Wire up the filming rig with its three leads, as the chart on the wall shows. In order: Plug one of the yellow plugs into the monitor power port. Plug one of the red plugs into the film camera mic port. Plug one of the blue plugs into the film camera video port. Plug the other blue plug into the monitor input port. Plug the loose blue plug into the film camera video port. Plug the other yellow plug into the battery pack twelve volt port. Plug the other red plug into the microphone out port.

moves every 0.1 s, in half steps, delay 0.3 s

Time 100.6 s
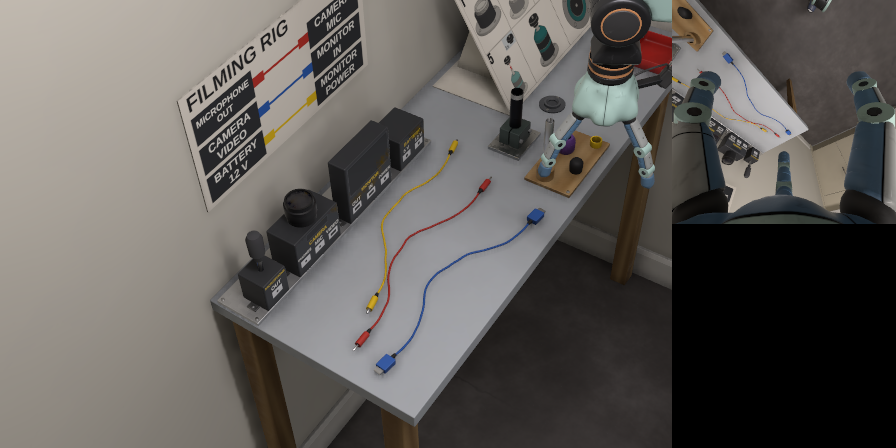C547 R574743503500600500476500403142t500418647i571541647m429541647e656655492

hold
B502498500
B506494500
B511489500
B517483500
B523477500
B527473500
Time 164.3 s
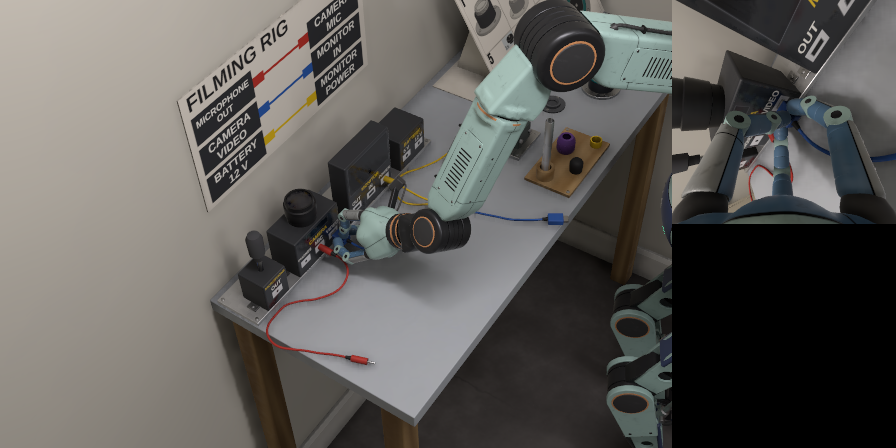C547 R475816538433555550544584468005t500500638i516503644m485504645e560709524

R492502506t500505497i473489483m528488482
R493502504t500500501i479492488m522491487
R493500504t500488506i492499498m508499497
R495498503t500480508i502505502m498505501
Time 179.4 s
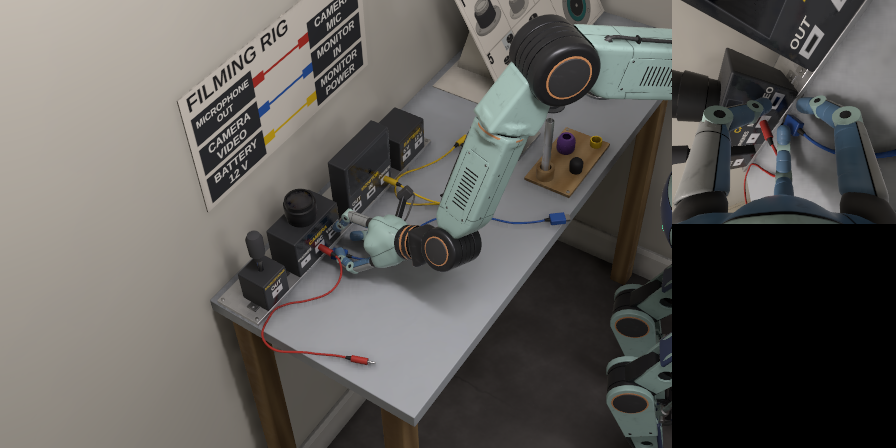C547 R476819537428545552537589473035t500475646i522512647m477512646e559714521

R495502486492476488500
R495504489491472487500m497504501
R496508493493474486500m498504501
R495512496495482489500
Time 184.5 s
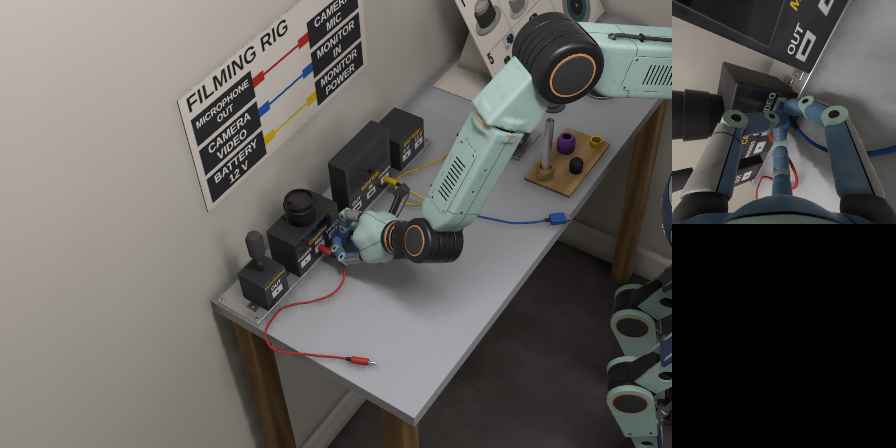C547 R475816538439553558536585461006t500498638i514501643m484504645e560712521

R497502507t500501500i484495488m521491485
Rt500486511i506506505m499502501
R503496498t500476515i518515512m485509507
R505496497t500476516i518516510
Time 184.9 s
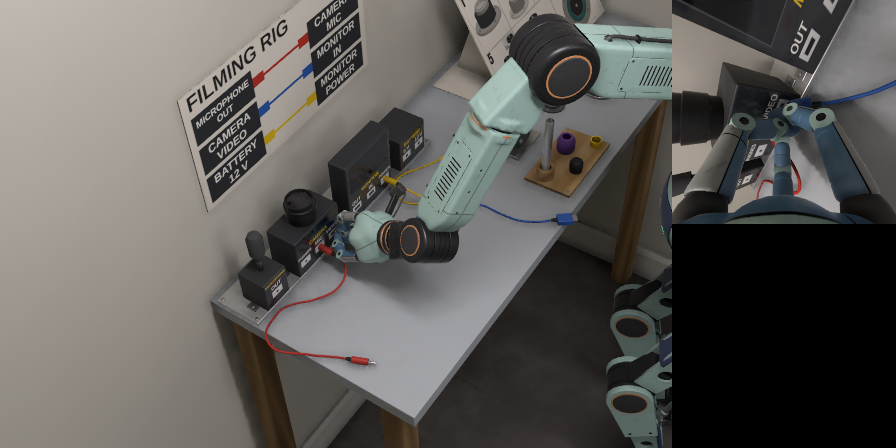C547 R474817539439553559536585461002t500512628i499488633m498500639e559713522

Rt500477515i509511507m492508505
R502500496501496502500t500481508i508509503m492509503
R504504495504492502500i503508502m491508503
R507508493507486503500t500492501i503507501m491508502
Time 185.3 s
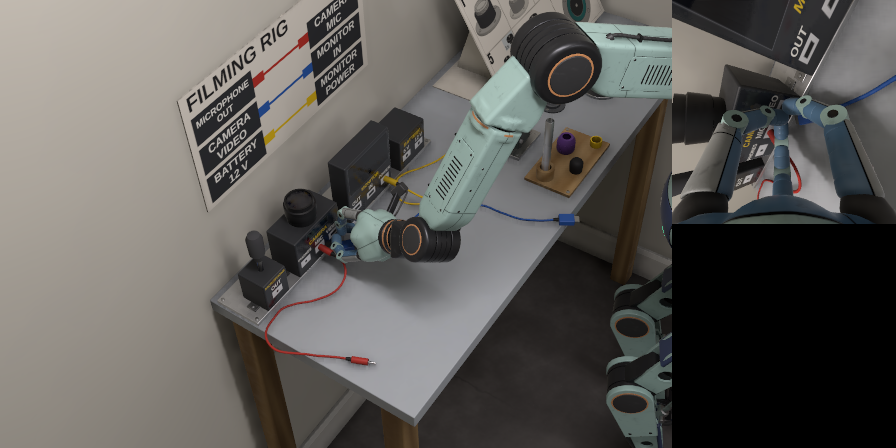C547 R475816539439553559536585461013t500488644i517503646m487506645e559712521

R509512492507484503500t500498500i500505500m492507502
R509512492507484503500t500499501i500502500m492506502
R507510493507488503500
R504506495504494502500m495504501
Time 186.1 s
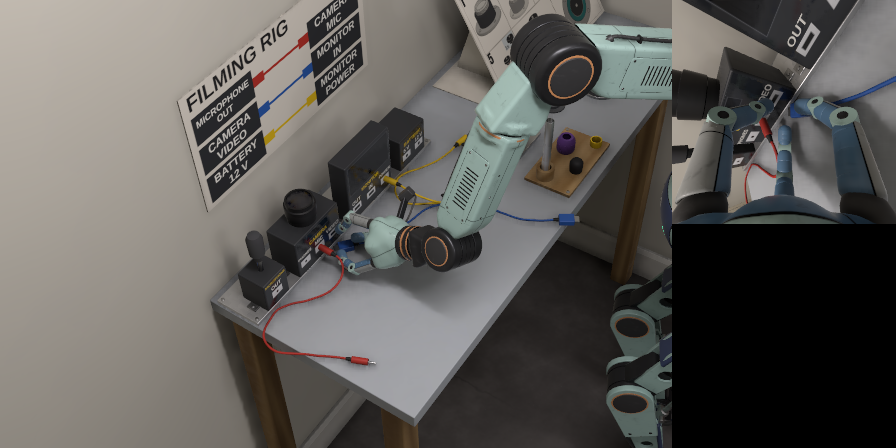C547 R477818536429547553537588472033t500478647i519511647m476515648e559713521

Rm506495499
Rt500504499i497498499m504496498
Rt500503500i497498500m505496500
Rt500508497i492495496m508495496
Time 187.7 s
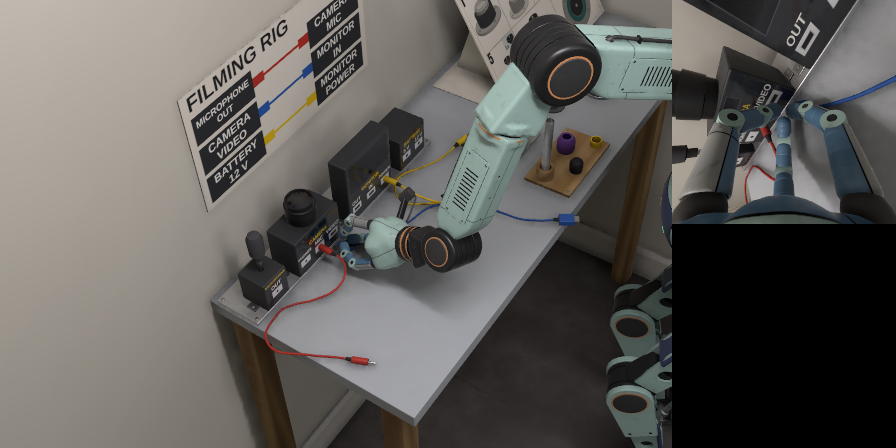C547 R477818536429547553537588472007t500488646i510506646m490506646e559713521

Rt500516491i480489486m520489486
Rt500509495i487493492m513493492
Rt500502499i495498498m505498497
Rt500496502i503502502m497502502
R503500501
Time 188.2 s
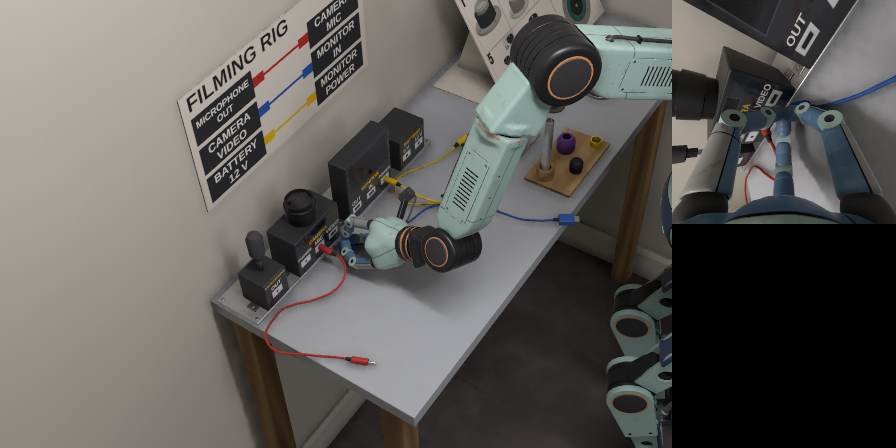C547 R477818536429547553537588472000t500491644i506503643m494503643e559713521

R507496503t500497502i503502502m496502502
R512490507t500494502i507504502m493504502
R523486513496498493500t500492501i508505502m491505502
R532484519492498488500i508505501m492505501
R536486524491500487500t500495500i505504501
R535490522492502488500
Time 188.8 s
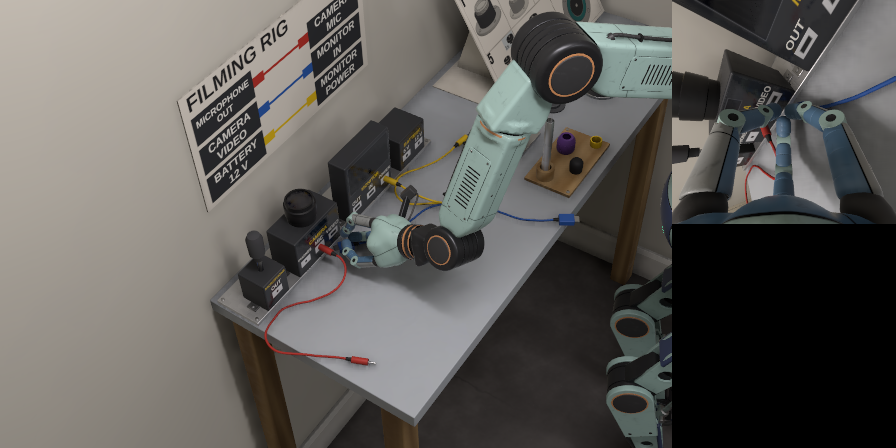C547 R479817537429548552538588472010t500486646i511506645m489506646e561709522

R521494513496500493500
R508498504498500497500
hold
hold
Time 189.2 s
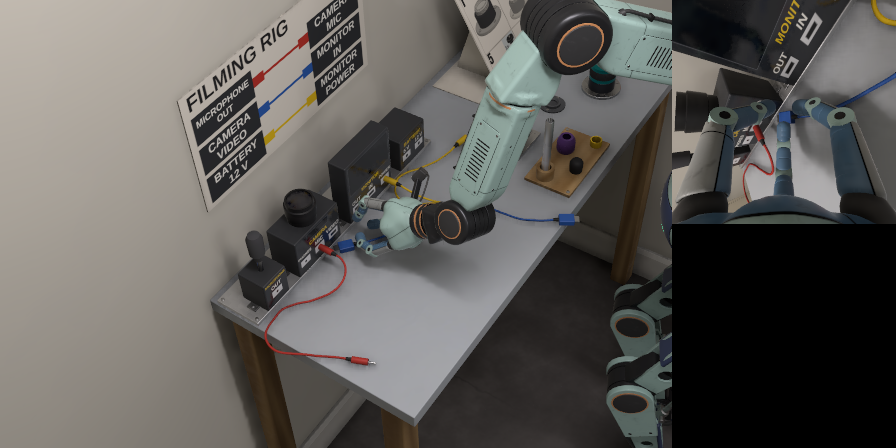C547 R487814542434557549546582467025t500479646i517510647m483510646e564701526

R515484494499494496500t500494500i505503500m495503500
R535470491502486489500
R543470492505474479500m495503500
R539480497509462470500
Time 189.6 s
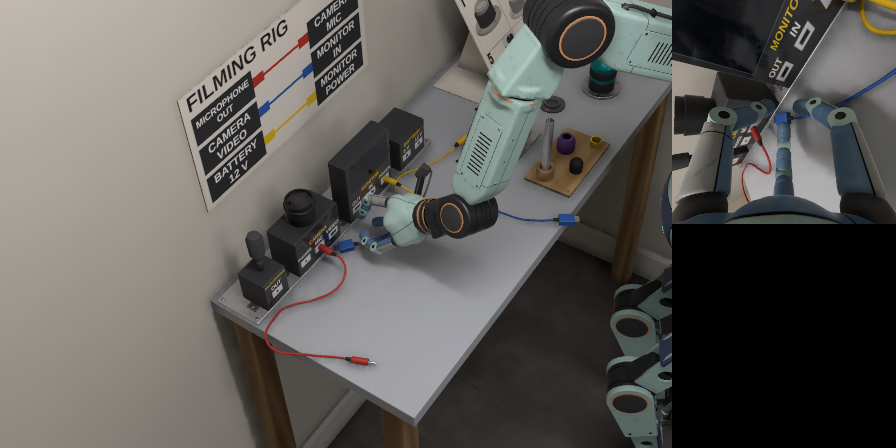C547 R487814542434558548547582466025t500479646i518510647m482510646e565699527

R536486503509454467500m499501500
R534490504509452467500
R532492505510450469500
R532492505509448470500
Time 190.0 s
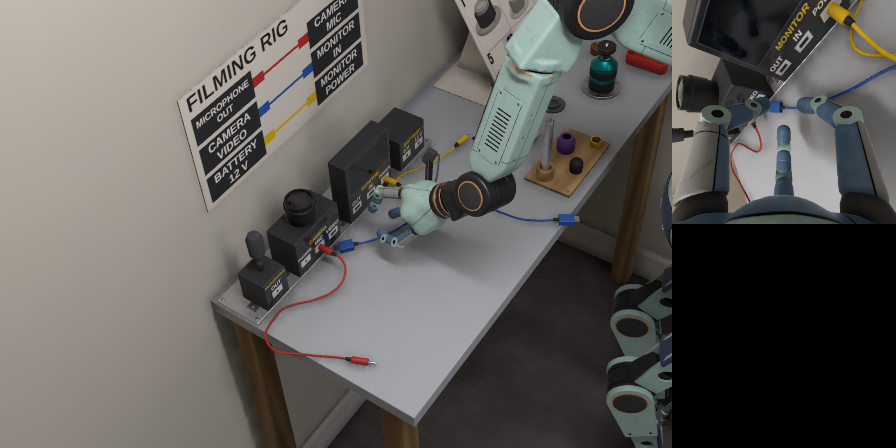C547 R497808540435568534569571488037t500473646i522513647m477513646e572687532

R533494506509450470500
R536494507510450472500
R539496507505448472500
R542496508501448470500
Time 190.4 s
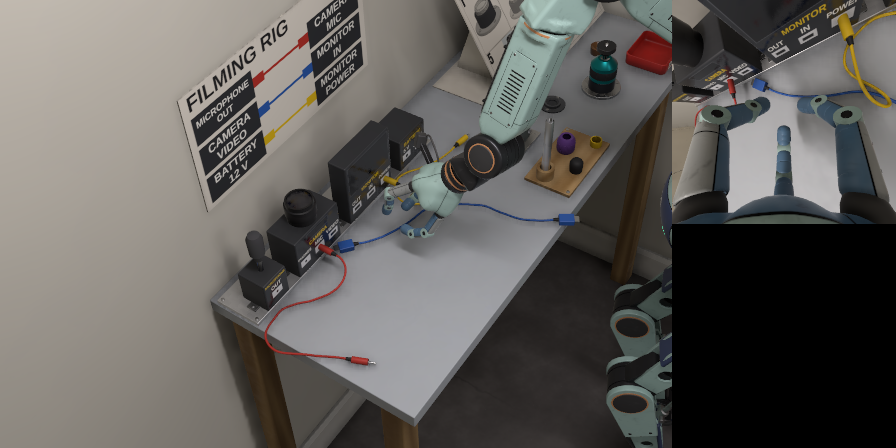C547 R504807541443580516582553522037t500473646i522513647m477513646e578679540

R543496510498450472500
R543496510495450475500
R546498510492446477500
R542500508491446480500
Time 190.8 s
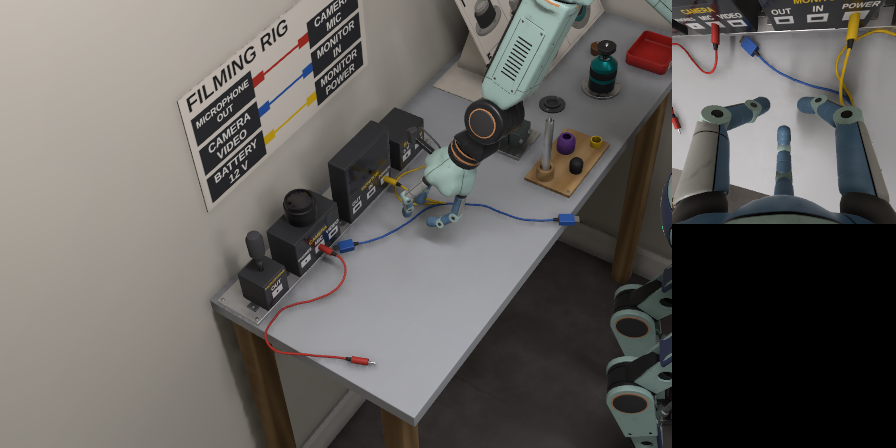C547 R513806542455589502577538551037t500473646i523513647m477513646e584674546

R533500506492444484500
R531502506493442486500
R529502507494444487500
R529502507495444489500
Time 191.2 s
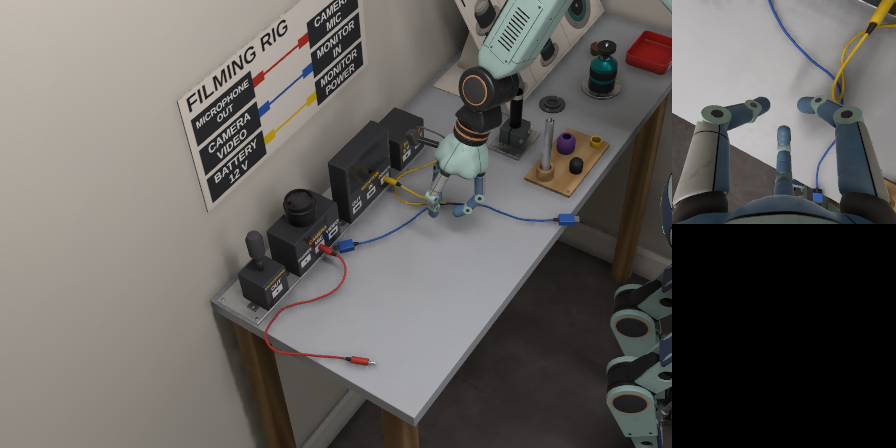C547 R524806544476595480551529581037t500473646i523513647m477513646e585673552

R528502505494442492500
R527502504493442490500
R528502505492442488500
R526502506490444490500
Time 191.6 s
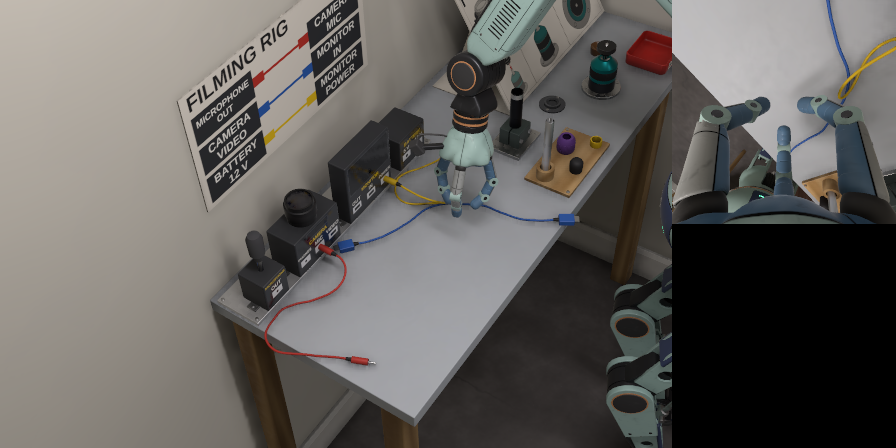C547 R530806545492595471520530593037t500473646i523513647m477513646e583675556

R525504505490444490500
R527504504489444488500
R526504502488444489500
R524504503487444487500
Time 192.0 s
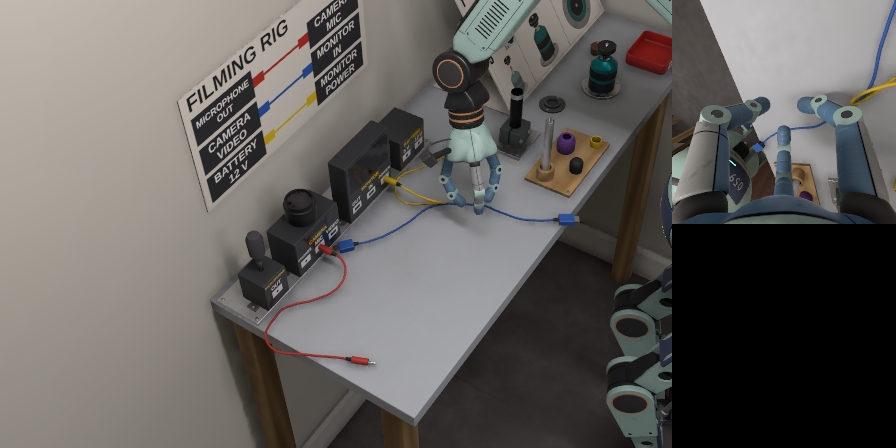C547 R536807546513593467481535592037t500473646i523513647m477513646e579679557

R524504503485444486500
R524504503485448486500
R526506502486448483500
R526506502485446481500
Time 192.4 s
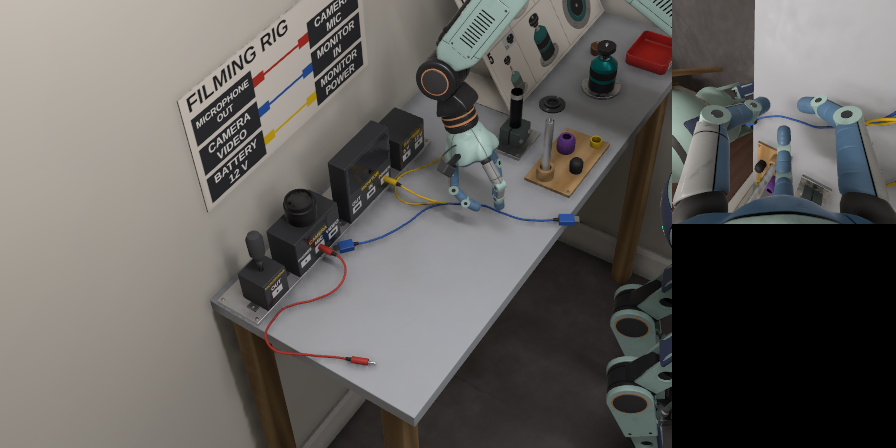C547 R543807547538587469445548568037t500473646i523513647m477513646e574685557

R523506501484448480500
R526508502482450476500
R529510500482452474500
R533512502484456472500
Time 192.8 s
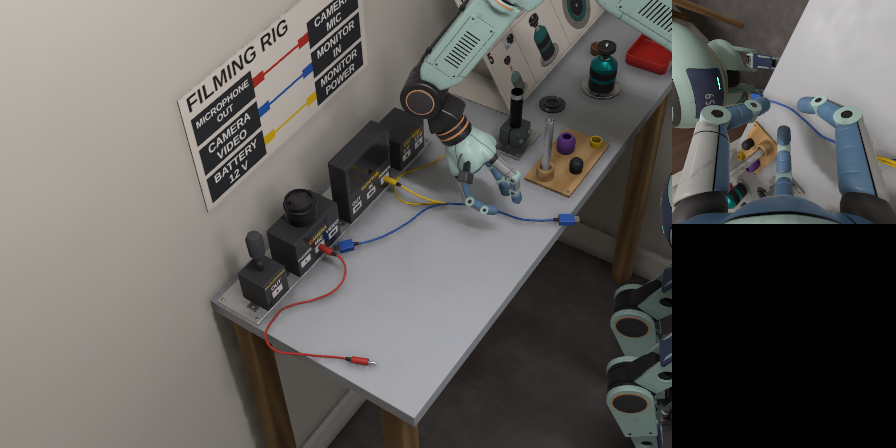C547 R550808548560577480431563536037t500473646i523513647m477513646e567693555

R542516501488470475500
R544520501493486478500
R530512501497494488500
hold
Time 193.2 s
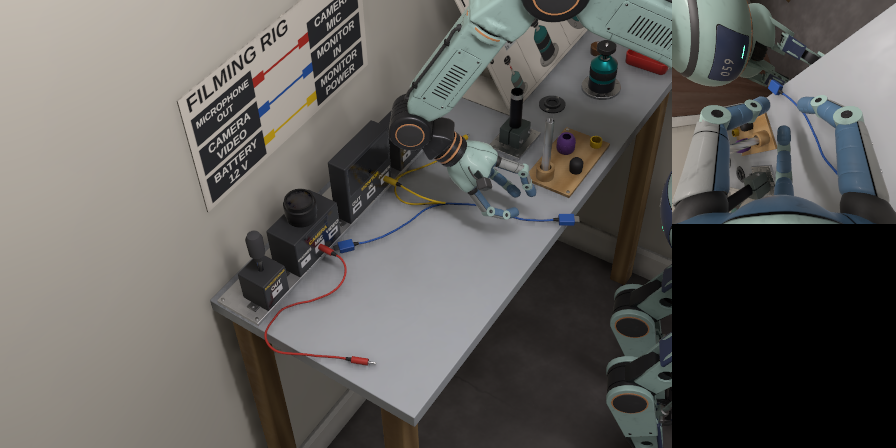C547 R557811548578562493438578507037t500473646i523513647m477513646e561702551

hold
hold
R526524499
R552544501500498500500
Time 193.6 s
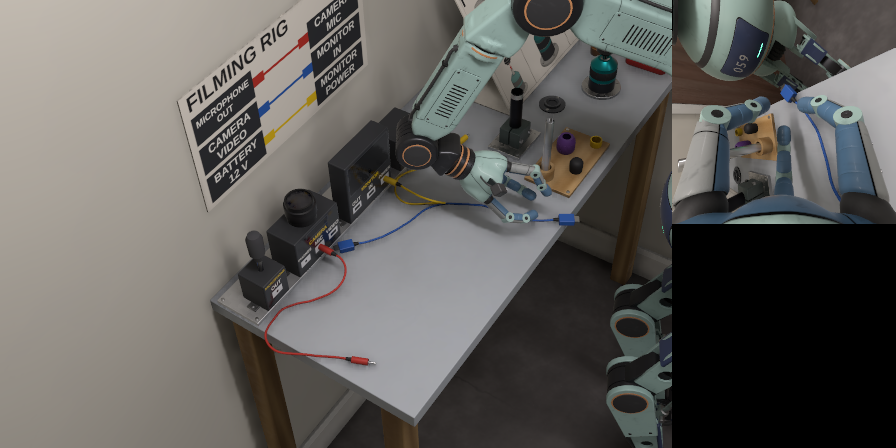C547 R561812549582558494443582504037t500473646i523513647m477513646e560705551

R555542499
R545530499500498500500
R530520499
R518514498t500506500i495497500m505497500
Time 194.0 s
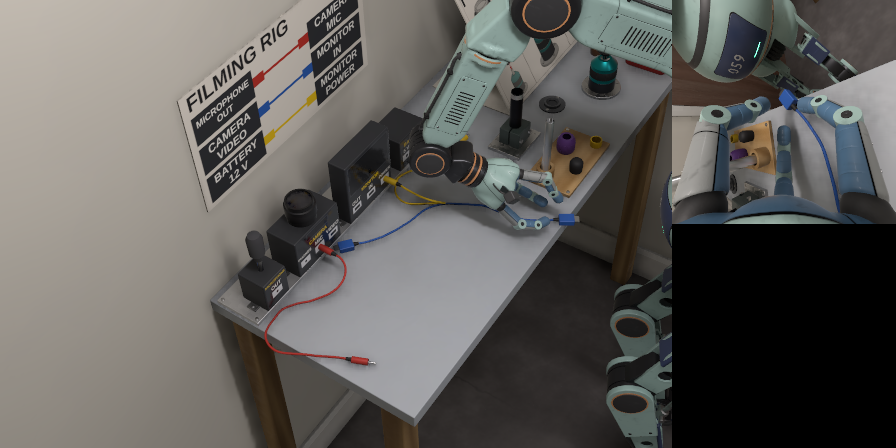C547 R571820549582557495443582504037t500473646i523513647m477513646e559706551

R506508498t500512500i489494500m510494500
R502504499t500512500m510494500
R500504500t500503499i496498498m504498498
R500504500t500508495i485492491m515492491
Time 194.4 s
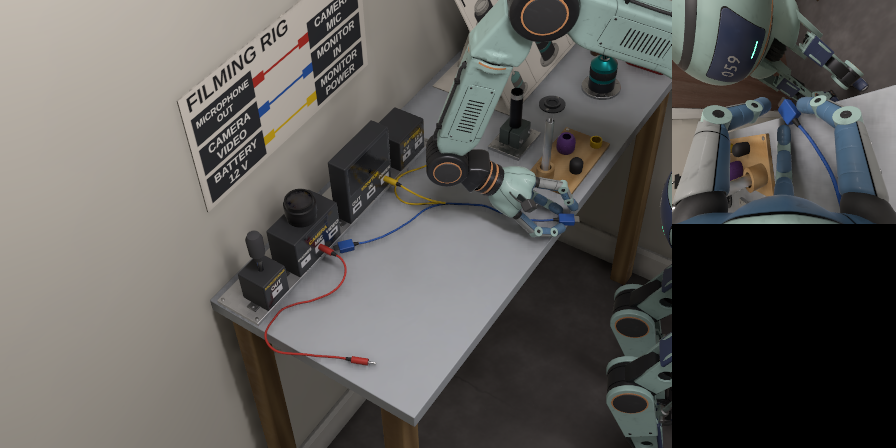C547 R574822548582557495443582503028t500478647i519511647m481511647e559707551

Rt500517489i473486481m527486481
Rt500524484i466482472m534482473
Rt500517489i467486474
Rt500511493i467488474m533488475
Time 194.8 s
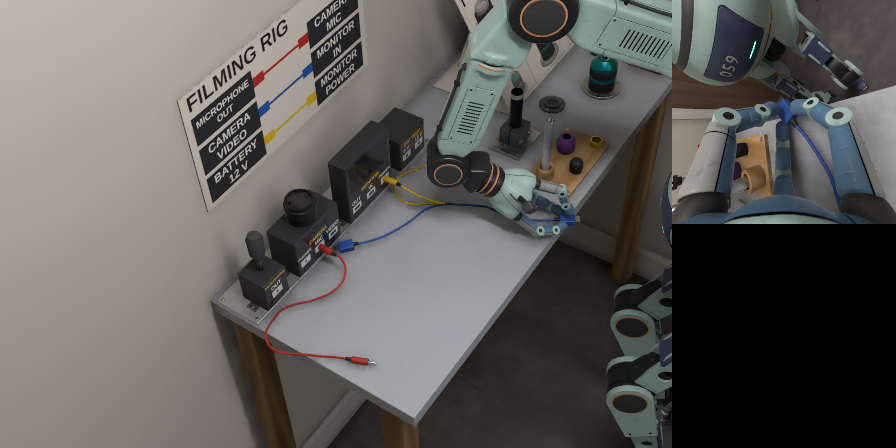C547 R574823548582557495443582503009t500494640i515502644m484502644e559708551

Rt500509494
Ri466488474
Rm534488475
hold
R500490500
R500476500
R500462500
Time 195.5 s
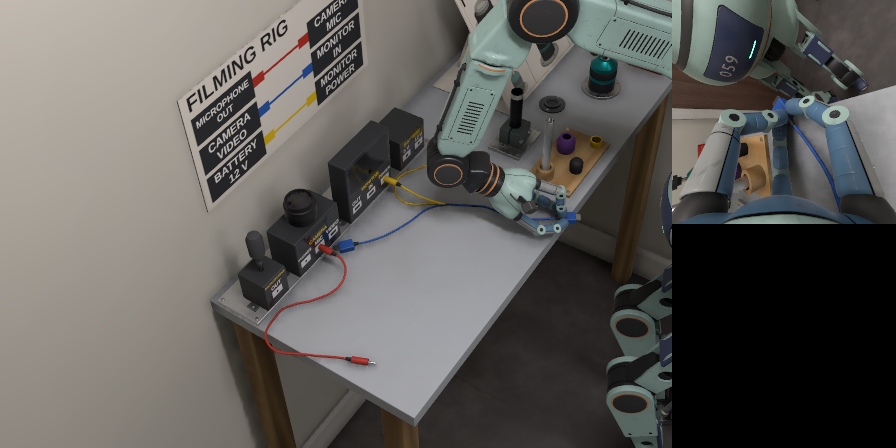C547 R574823548582557495443582503007t500496639i515502644m485502644e559708551

R500458500t500509495i466489474m534489474
R500472500
R500490500
hold
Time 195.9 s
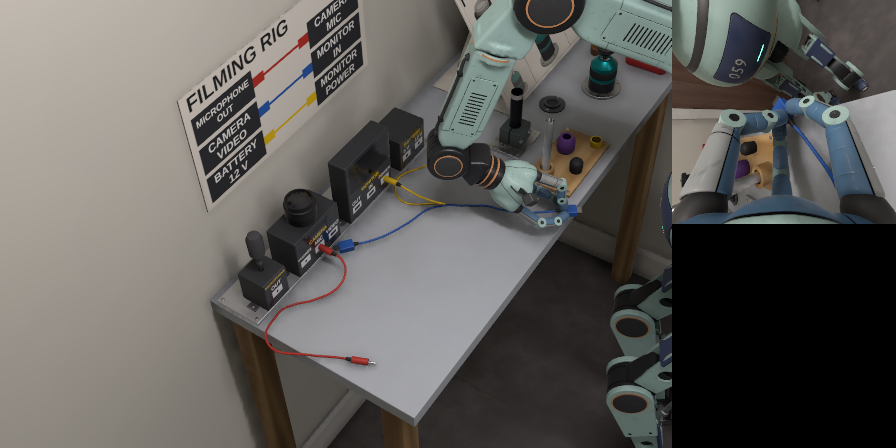C547 R574815548581558495442582503007t500496639i515502644m485502644e561702551

hold
R500476500501498502500t500508495i465490473m535489474
R501446497499496503500
R502416492499488498500
R501392487498478494500
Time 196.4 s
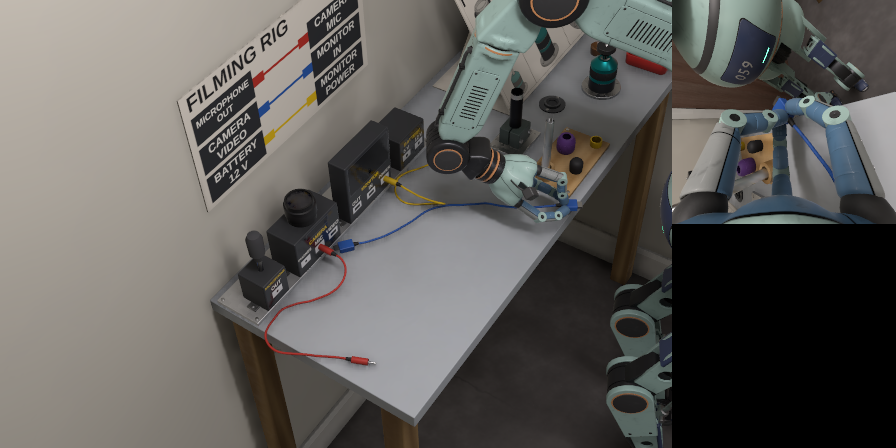C547 R574814548582558495443582503007t500497639i515502644m485502644e563699551

R502380484499472491500
R502378484499470491500m535490473
R502384484500474493500
R502392484501478494500
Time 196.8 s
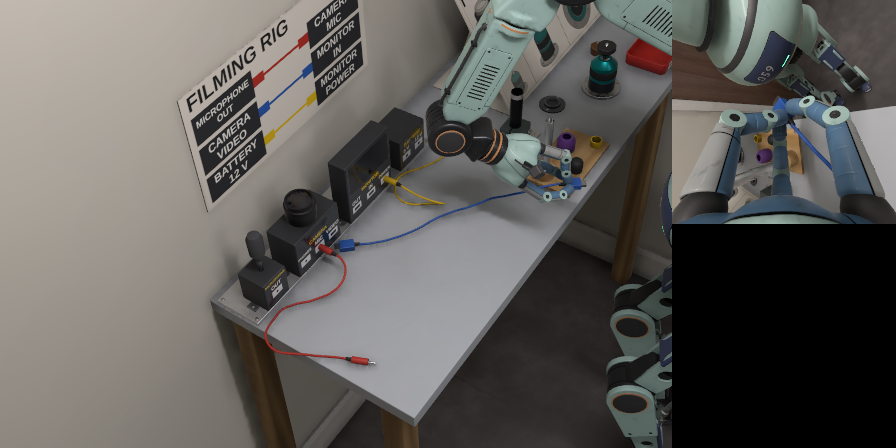C547 R575793547582557505443582496007t500497639i515502644m485502644e573684545

R502414492501484502500t500507496i464490472m536490473
R501438494500492507500
R502466499
R500490500500500500500t500506496m536490472
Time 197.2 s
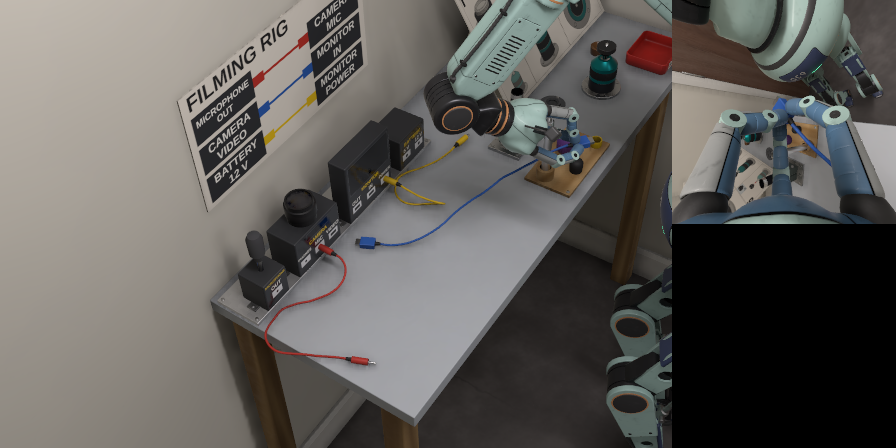C547 R575767544580555521447583485007t500497639i515502644m485502644e586672541

hold
Rt500506497
hold
hold
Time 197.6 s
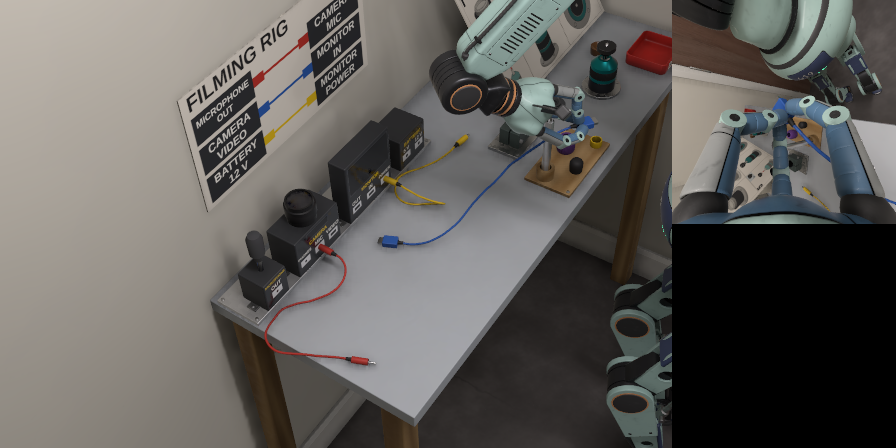C547 R575763544579557522445582484007t500496639i515502644m485502644e590669541

Rt500506497
Ri463490471
R492484498500500507500m537490471
R481464496498498518500t500505497
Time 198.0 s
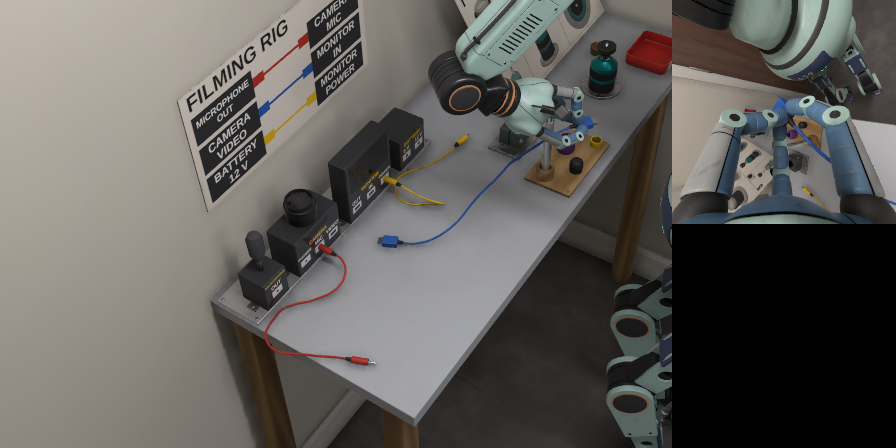C547 R575763544579557522445582485007t500496639i515502644m485502644e590670541

R462472494501482523500
R446498491510464522500
R440518490515454519500
R448526494517450515500t500505498
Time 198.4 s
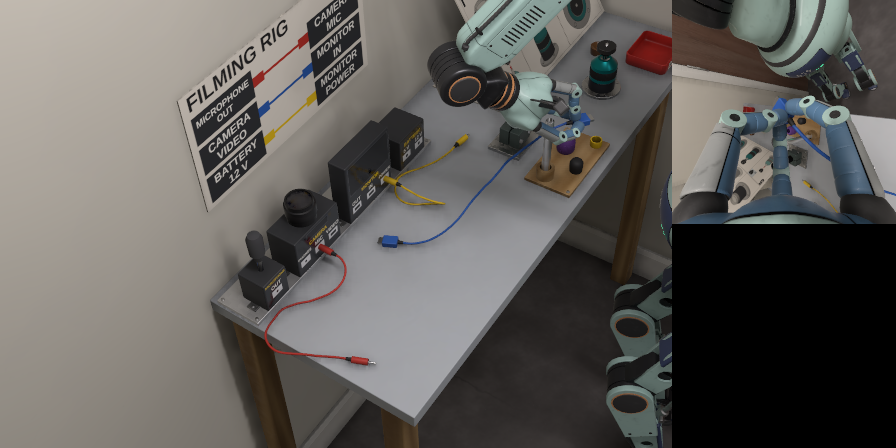C547 R572758543573564523438577483007t500496639i515502644m485502644e595666541

R455530501518446512500
R458532502517444508500t500504498i463491470
R458534502518444505500m537490470
R456538503518444502500i462491470
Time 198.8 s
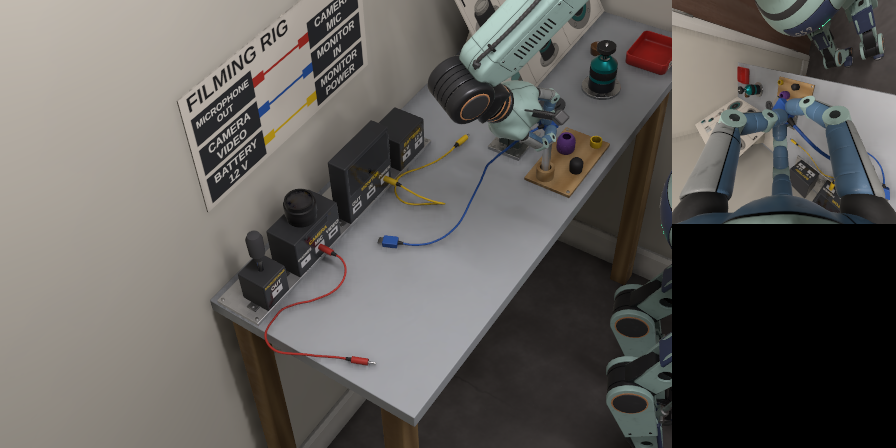C547 R559762543551568553437571469007t500496639i515502644m485502644e592668533

R457538505517444500500
R458540506518444498500
R457542508517444496500
R455544509515444494500
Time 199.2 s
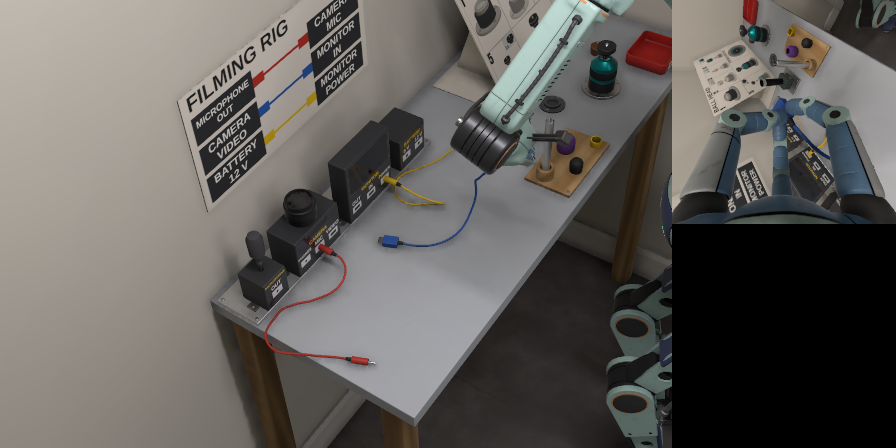C547 R548771544518559579454576454007t500496639i515502644m485502644e589672526

R455544511513444491500t500504499m538490470
R454546514512444489500t500503499
R448550516511444488500
R448554516509444484500
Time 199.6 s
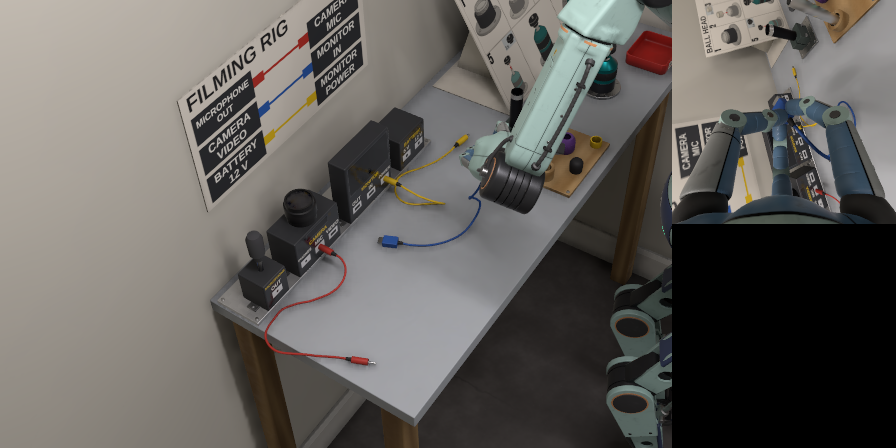C547 R537779546486549586478583449007t500496639i515502644m485502644e585677520

R445558518506444484500
R440560522503444483500
R436564524501444480500
R434568528500444478500
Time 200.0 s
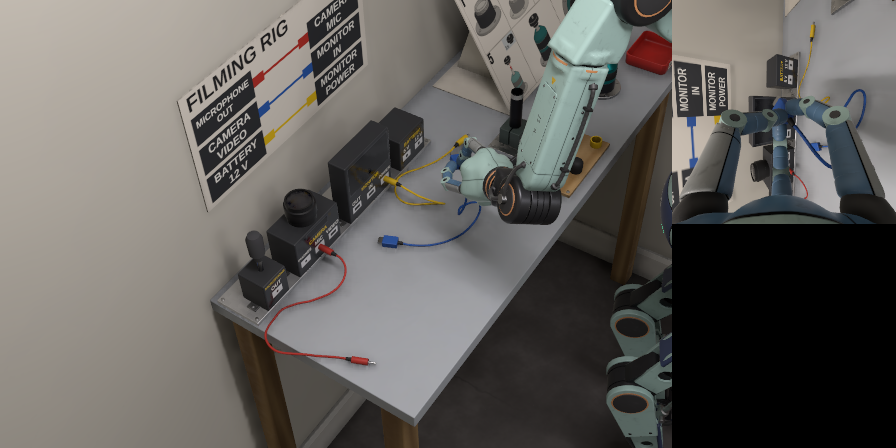C547 R524791549457546578509588453007t500496640i515502644m485502644e579683521

R433570529499452481500i462491469
R434572530500460486500
R444564528499474491500t500502499m538490469
R458550524i462492470
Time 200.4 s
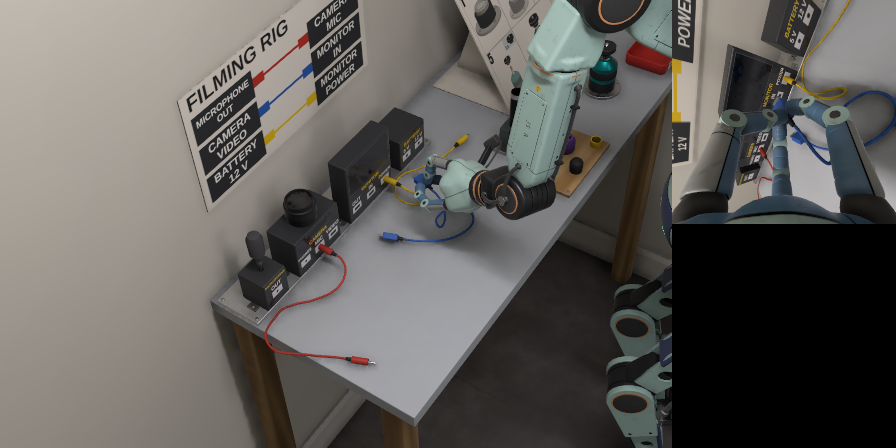C547 R508805554438553557538585463007t500496640i515502644m485502644e571689529

R476530514498500501500
R491512508m538491470
hold
Rt500514491i466486474m534487475
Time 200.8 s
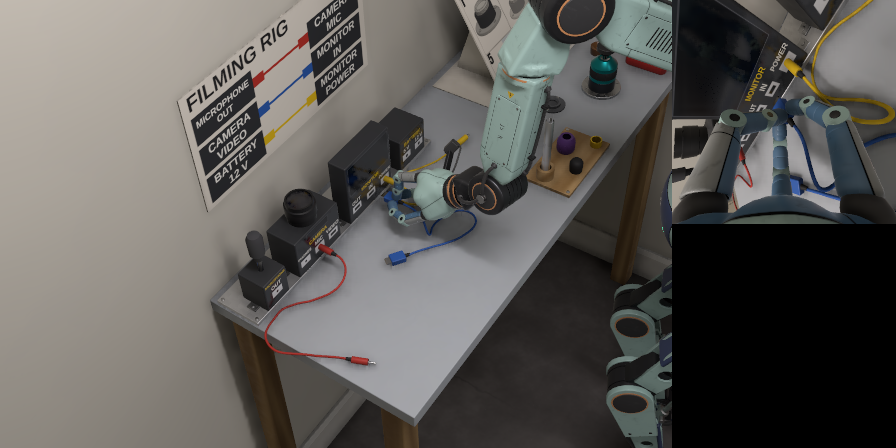C547 R498817558434556550545583467007t500496639i515502644m485502644e564699535

hold
R492498506
R485498513503498501500i465486473m535486474
R483498514
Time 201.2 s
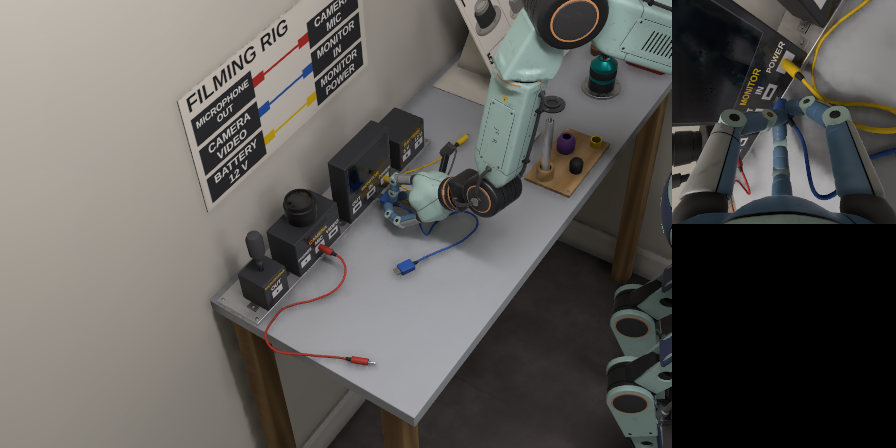C547 R498817558434555550545583467007t500496639i515502644m485502644e563699535

R488500511
R490500507
R493500504
Rt500504498
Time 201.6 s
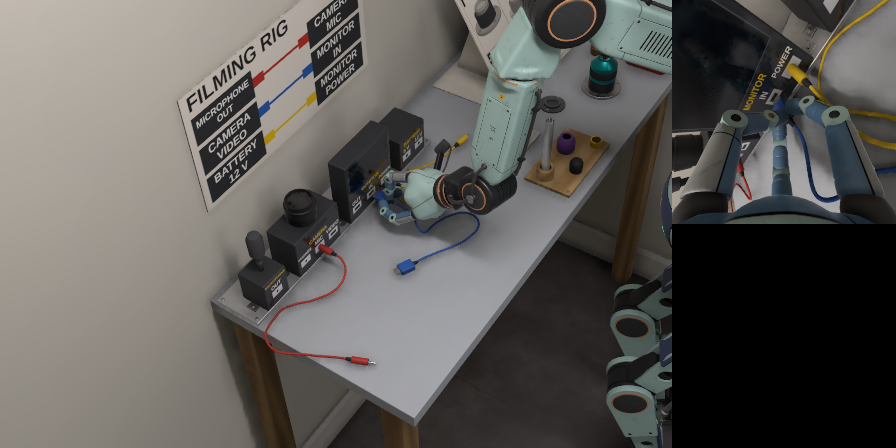C547 R495816561433555551545584469006t500497639i515502645m485502645e563699537

Rt500500501i466494476m533491475
Ri467494477m533491476
Rt500498501i468495478m531492477
Rt500495504i474498485m526495484
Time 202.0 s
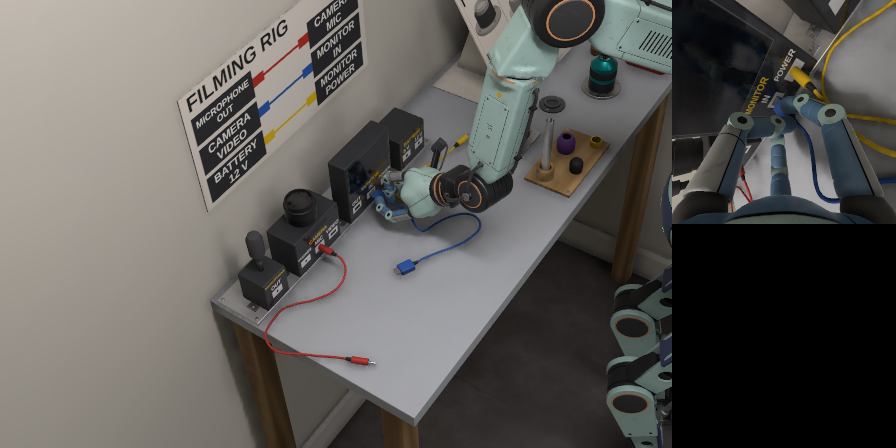C547 R495816561433555550545583468009t500507633i514495643m486498644e563700537

Rt500491506i481502491m519499490
Rt500488508i485504495m514501494
Rt500486509i489507498m510504497
R499500498491502504500t500485509i493508499m507505498
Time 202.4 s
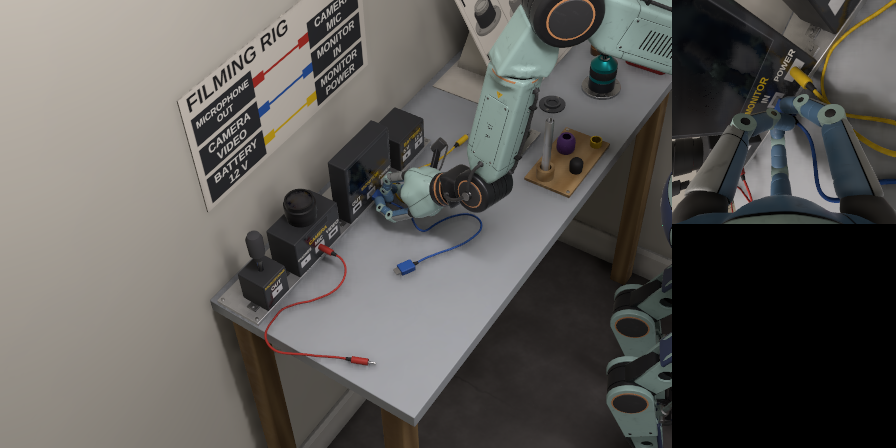C547 R495816561433555550545583468006t500504635i514495643m486499644e563699537

R504500495478506507500t500483510i495508500m505506500
R499500498480506506500i495507500m504506500
R495500503t500498501i491501497m508500497
R493500504t500510494i481493489m518492489
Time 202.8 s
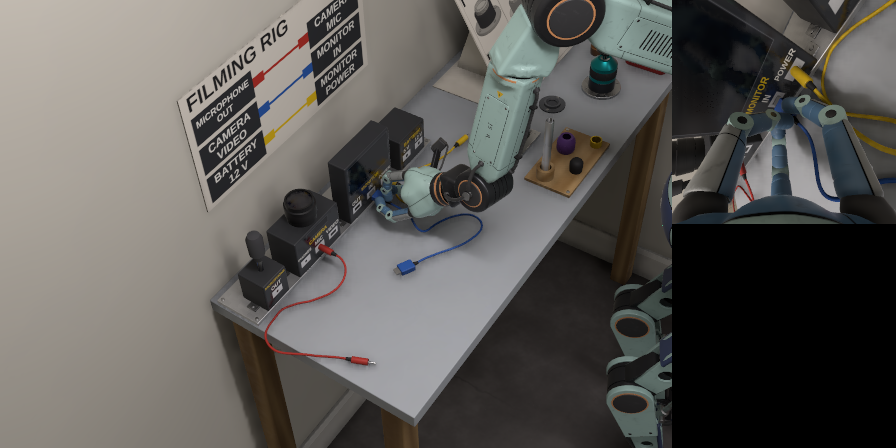C547 R495816560433556548543583464006t500495641i514501645m486503645e563698538

R493500504t500520487i471486478m529485478
Rt500521485i466484471m534483471
Rt500513490i467489474m535484471
Rt500511494i471490478m527487478
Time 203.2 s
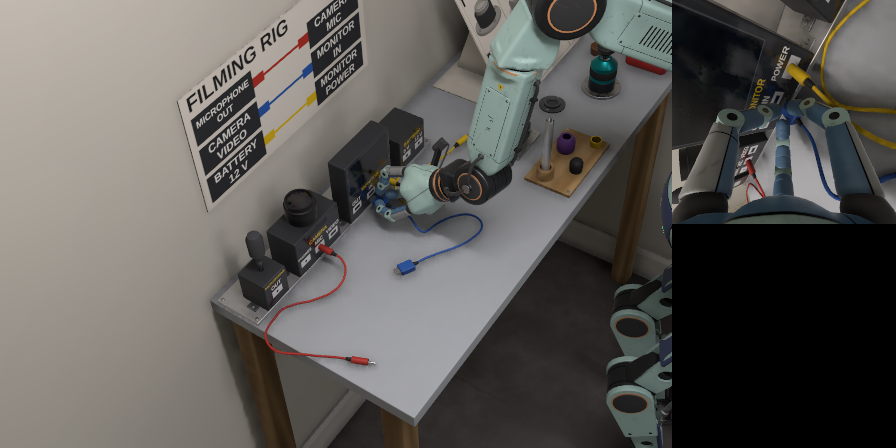C547 R494816561433558546541581458008t500493642i514502645m485505646e564698539

Rt500486509i502508505m496505505
Rt500485508i502508504m496505504
Rt500487507i502508504m496505504
Rt500494502i499503500m500502500
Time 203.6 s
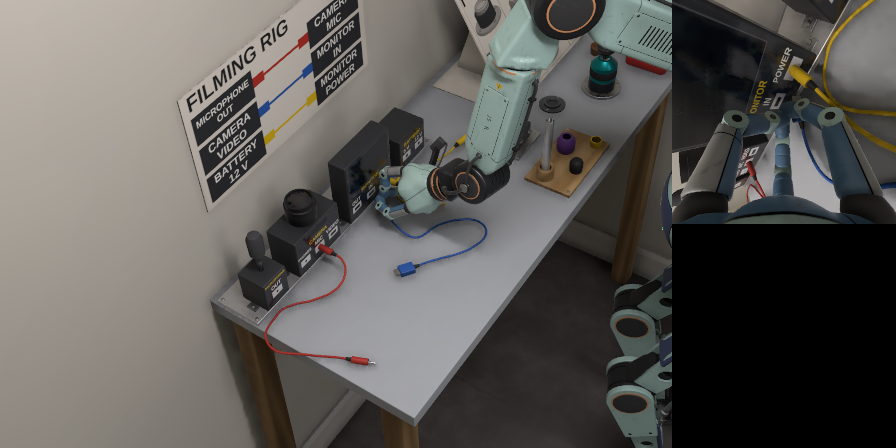C547 R493816561433558546541581458000t500499639i510499643m491503644e564698539

R502496499i500501500m500501500
R505488497t500498501i501501500m499501500
R509484489503498498500t500494501i506504500m495503500
R513484479508496494500t500496501i505503500
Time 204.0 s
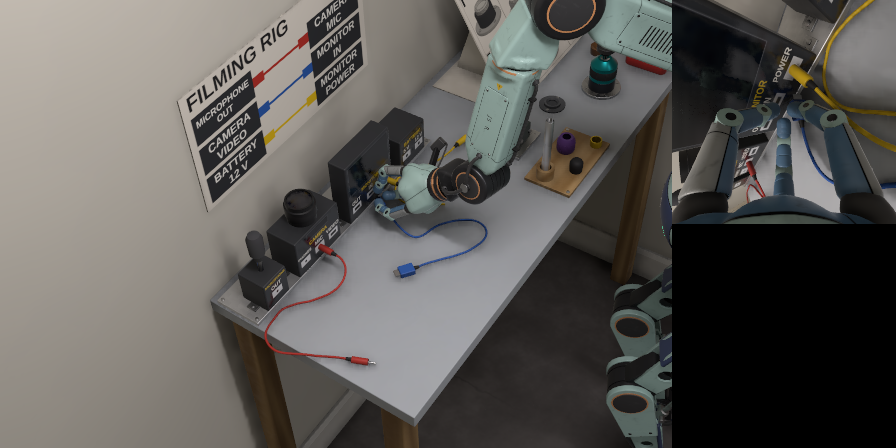C547 R493816561433558546541581458011t500486645i511506646m489507646e564698539

R516486474511496495500t500495500i506503500m495503500
R518488473511496495500t500497500
R512490482507498496500
hold
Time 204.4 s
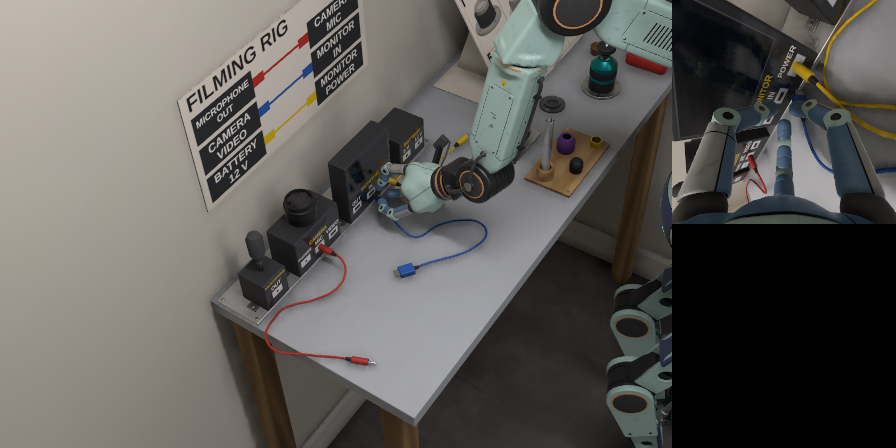C547 R496813557433558547544582463021t500482646i516509646m484509646e566695536

hold
R495508503503516501500t500499500i501501500m498501500
R489514505503530501500
R486516505503536501500
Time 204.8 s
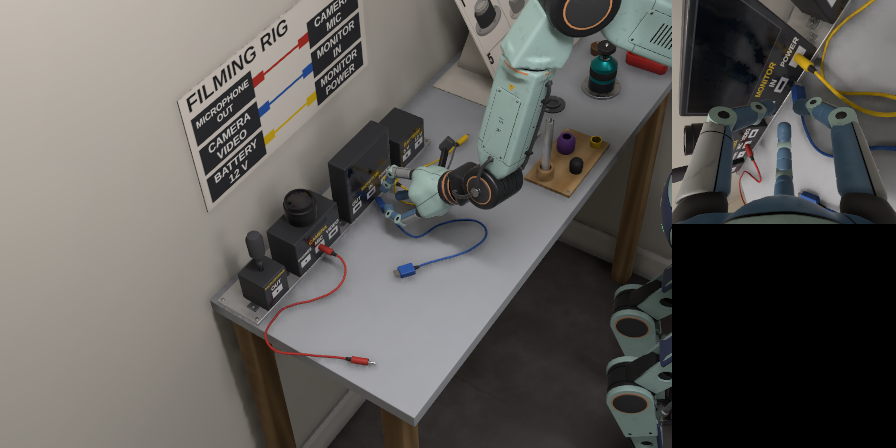C547 R498811555434557548546582466025t500479646i518510646m483511646e567693534

R488514503501536502500m499500500
R489516505501534502500
R487516506503534501500
R487516506503536501500
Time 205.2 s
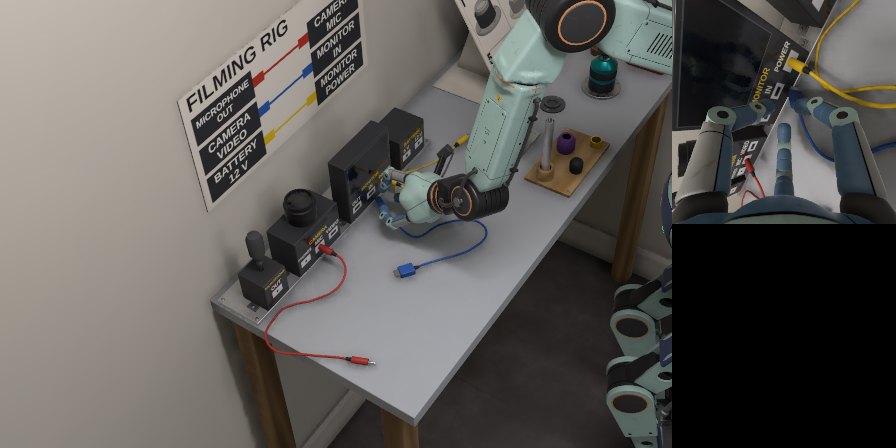C547 R496814557448556564535583456028t500478646i519511646m481511646e563700529

R487518506501534502500
R491522511501520502500
R492524517m501500500
R495520513t500505498i493496497m507496497
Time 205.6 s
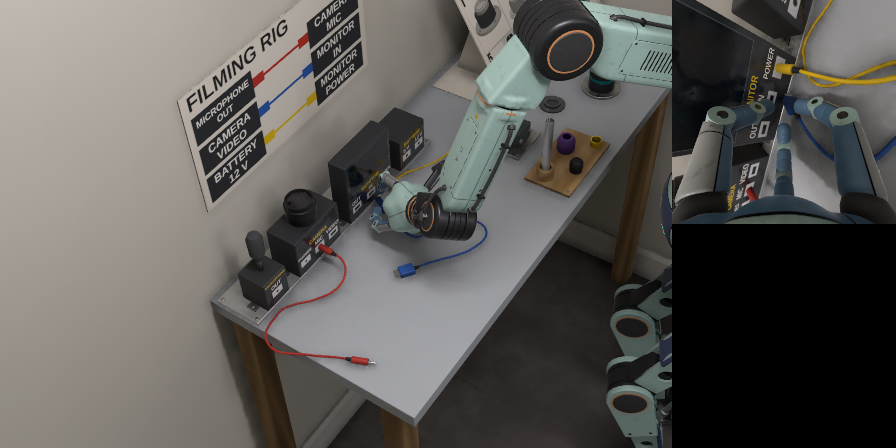C547 R494818558466555576522583450028t500478646i519511646m481511646e559710526

R497516509t500504500i496498500m504498500
Rt500505498i493496497m507496497
R498502501t500514494i483490490m517490490
Rt500524486i471484478m528484478
